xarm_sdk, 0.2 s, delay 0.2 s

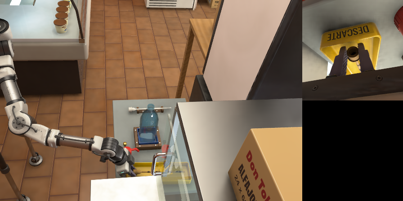R 839 -353 35, 45 3 -89, -6 100 1, 22. Camera 810 -1041 1196, 8 70 -71, 100 -2 8
arm.set_servo_cartesian([838.9, -352.9, 35.4, 179.6, 27.0, -176.9])
arm.set_gripper_position(170)

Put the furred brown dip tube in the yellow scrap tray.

arm.set_servo_cartesian([838.2, -352.5, 21.9, 179.7, 27.1, -177.0])
arm.set_gripper_position(152)
